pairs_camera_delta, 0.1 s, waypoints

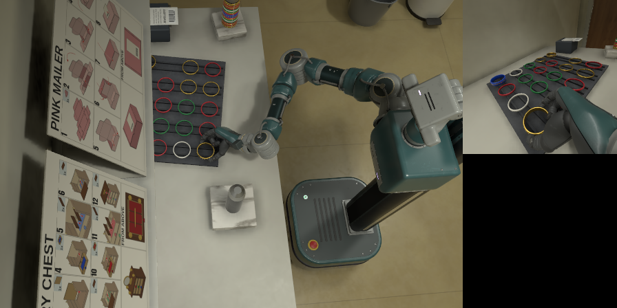R -81 -14 1601, -67 53 52, -44 -85 29, 36, tips 15 12 125, 15 82 126, 6 44 70, -10 41 62, -21 39 57. Base. Camera 1514, 8 -36 -93

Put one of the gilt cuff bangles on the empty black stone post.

position x=+1 y=-1 z=-6 rotation rx=-0.3 ry=+0.1 rz=-0.4 grip=-14 thumb thumb_x=+0 thumb_y=+6 thumb_z=+0 index index_x=+0 index_y=-7 index_z=+0 middle middle_x=+0 middle_y=+0 middle_z=-4 ring ring_x=+0 ring_y=+1 ring_z=-4 little little_x=+0 little_y=+1 little_z=-3 | base forward=+0 left=-1 turn_left=+0.0
